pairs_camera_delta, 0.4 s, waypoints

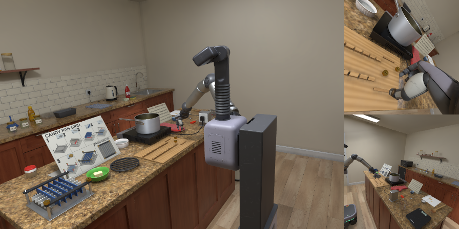R 57 104 1673, 8 97 25, -44 -19 88, 24, tips 12 14 105, 13 65 106, 5 36 62, -8 34 55. Base. Camera 657, -8 -96 -26

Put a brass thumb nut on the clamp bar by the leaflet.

position x=-20 y=+12 z=+28 rotation rx=-1.6 ry=-27.0 rz=-6.7 grip=+1 thumb thumb_x=+0 thumb_y=+0 thumb_z=+0 index index_x=+1 index_y=+0 index_z=+0 middle middle_x=+0 middle_y=+0 middle_z=+0 ring ring_x=+0 ring_y=+0 ring_z=+0 | base forward=+0 left=+0 turn_left=+0.0
